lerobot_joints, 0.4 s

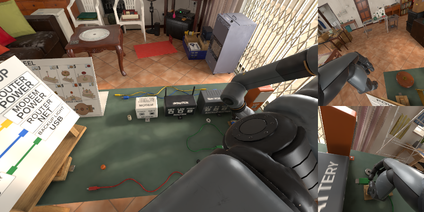R joints 44 116 -97 107 -105 66 -15, 204 -599 32, 12 -15 -98, -86 -50 -3, 0, tips 16 38 108, 24 52 109, 6 43 70, -13 41 62. L joints 117 108 -79 103 -99 111 -84, 459 401 498, 26 -13 -96, -18 -98 9, 30, tips 17 -23 123, 26 -70 124, 6 -70 124, -15 -70 121. Torso joints 663. Base. Head -35 50. Camera 114 -45 613, 53 -37 -77, -57 -82 0
{"right_j1.pos": 44.3, "right_j2.pos": 116.1, "right_j3.pos": -96.6, "right_j4.pos": 106.9, "right_j5.pos": -105.5, "right_j6.pos": 65.6, "right_j7.pos": -14.6, "right_grip.pos": 0, "right_thumb_x.pos": 15.9, "right_thumb_y.pos": 37.9, "right_thumb_z.pos": 107.8, "right_index_x.pos": 24.3, "right_index_y.pos": 51.6, "right_index_z.pos": 109.4, "right_middle_x.pos": 5.6, "right_middle_y.pos": 43.5, "right_middle_z.pos": 69.6, "right_ring_x.pos": -13.3, "right_ring_y.pos": 41.0, "right_ring_z.pos": 61.9, "left_j1.pos": 116.9, "left_j2.pos": 107.7, "left_j3.pos": -79.2, "left_j4.pos": 103.3, "left_j5.pos": -98.9, "left_j6.pos": 110.6, "left_j7.pos": -84.4, "left_grip.pos": 32, "left_thumb_x.pos": 16.8, "left_thumb_y.pos": -23.0, "left_thumb_z.pos": 123.3, "left_index_x.pos": 25.6, "left_index_y.pos": -69.7, "left_index_z.pos": 124.3, "left_middle_x.pos": 5.6, "left_middle_y.pos": -70.0, "left_middle_z.pos": 124.5, "left_ring_x.pos": -14.6, "left_ring_y.pos": -69.9, "left_ring_z.pos": 121.3, "t1.pos": 663.1, "forward.pos": 0.0, "left.pos": 0.0, "turn_left.pos": 0.0, "pan.pos": -35.0, "tilt.pos": 50.1}

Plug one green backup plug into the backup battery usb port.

{"right_j1.pos": 44.5, "right_j2.pos": 115.4, "right_j3.pos": -96.1, "right_j4.pos": 105.4, "right_j5.pos": -105.0, "right_j6.pos": 65.9, "right_j7.pos": -15.5, "right_grip.pos": 0, "right_thumb_x.pos": 17.9, "right_thumb_y.pos": 44.9, "right_thumb_z.pos": 104.8, "right_index_x.pos": 23.3, "right_index_y.pos": 45.6, "right_index_z.pos": 105.4, "right_middle_x.pos": 5.6, "right_middle_y.pos": 43.5, "right_middle_z.pos": 69.0, "right_ring_x.pos": -13.3, "right_ring_y.pos": 41.0, "right_ring_z.pos": 60.9, "left_j1.pos": 116.9, "left_j2.pos": 107.7, "left_j3.pos": -79.2, "left_j4.pos": 103.4, "left_j5.pos": -98.9, "left_j6.pos": 110.7, "left_j7.pos": -84.4, "left_grip.pos": 32, "left_thumb_x.pos": 16.8, "left_thumb_y.pos": -23.3, "left_thumb_z.pos": 123.2, "left_index_x.pos": 25.6, "left_index_y.pos": -69.7, "left_index_z.pos": 124.3, "left_middle_x.pos": 5.6, "left_middle_y.pos": -69.3, "left_middle_z.pos": 124.5, "left_ring_x.pos": -14.8, "left_ring_y.pos": -70.0, "left_ring_z.pos": 121.3, "t1.pos": 663.1, "forward.pos": 0.0, "left.pos": 0.0, "turn_left.pos": 0.0, "pan.pos": -34.8, "tilt.pos": 50.0}
